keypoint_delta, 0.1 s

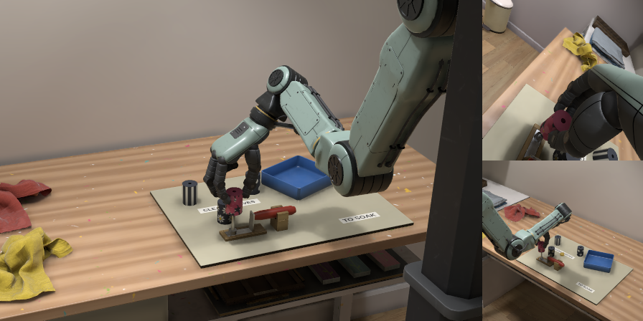R 5 812 1569, 0 100 2, -93 0 -37, 29, tips 20 32 149, 30 80 150, 8 81 149, -13 51 67. Base. Camera 933, 1 42 91, 100 -2 0

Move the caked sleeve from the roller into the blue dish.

R500495499487499494514499505t502512497i499493498m500496499r500500500
